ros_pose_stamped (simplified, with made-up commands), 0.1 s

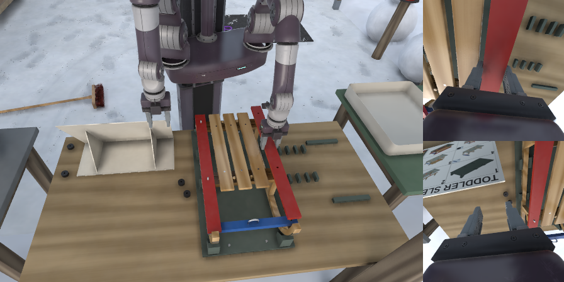R 271 -313 301, 1 0 -100, 27 96 0, 52. L 429 78 192, 1 0 -100, 26 97 0, 44. Base. Camera 993 -426 994, -61 27 -74, 38 93 3
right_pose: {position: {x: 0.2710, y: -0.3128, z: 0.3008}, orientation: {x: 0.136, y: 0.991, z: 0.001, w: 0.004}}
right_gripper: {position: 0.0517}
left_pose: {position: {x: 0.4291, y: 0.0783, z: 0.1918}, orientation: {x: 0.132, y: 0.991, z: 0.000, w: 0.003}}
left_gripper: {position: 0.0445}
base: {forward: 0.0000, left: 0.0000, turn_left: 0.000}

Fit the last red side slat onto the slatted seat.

right_pose: {position: {x: 0.2711, y: -0.3128, z: 0.3008}, orientation: {x: 0.136, y: 0.991, z: 0.000, w: 0.004}}
left_pose: {position: {x: 0.4313, y: 0.0801, z: 0.1916}, orientation: {x: 0.132, y: 0.991, z: 0.000, w: 0.004}}
left_gripper: {position: 0.0343}
